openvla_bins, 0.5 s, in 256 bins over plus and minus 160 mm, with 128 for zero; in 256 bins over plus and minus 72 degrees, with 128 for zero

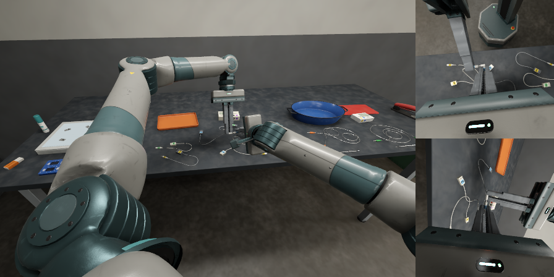R 131 -26 730, -15 -9 98, -13 -98 -11, 7. L 88 -32 746, 6 98 21, -98 9 -15, 5. Camera 1390, 0 -79 -61

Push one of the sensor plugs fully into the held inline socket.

128 128 128 128 128 128 1 136 127 129 128 129 127 0
